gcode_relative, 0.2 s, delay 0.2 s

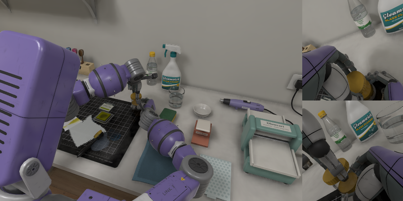R 736 -12 30, 37 83 -42, 90 -43 -4, 42, tips 15 15 124, 24 71 125, 6 72 125, -10 42 56. L 735 -8 86, 0 0 -100, -86 -50 0, 47, tips 15 -16 124, 24 -78 125, 6 -79 125, -10 -43 56. Camera 5 -328 654, 76 25 -60, 33 -94 2

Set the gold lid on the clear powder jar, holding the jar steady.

T1 G91 G1 X0.0 Y0.1 Z0.0 A0.0 B0.0 C0.0 S26.8
T2 G91 G1 X0.0 Y0.0 Z-2.9 A0.4 B0.3 C-5.0 S32.3
